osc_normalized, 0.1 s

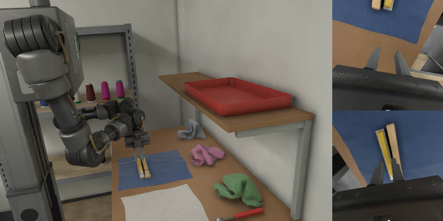R 329 50 55, 0 0 -100, 100 -3 0, 19. L 310 206 67, 0 0 -100, -100 2 0, 35. Base. Camera 258 -959 592, 20 93 -30, 97 -23 -7

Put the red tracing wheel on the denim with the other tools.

[0.021, -0.077, 0.012, -0.003, -0.021, -0.062, 0.58, 0.000, 0.000, 0.000, 0.000, 0.000, 0.000, 0.36, 0.000, 0.000, 0.000]
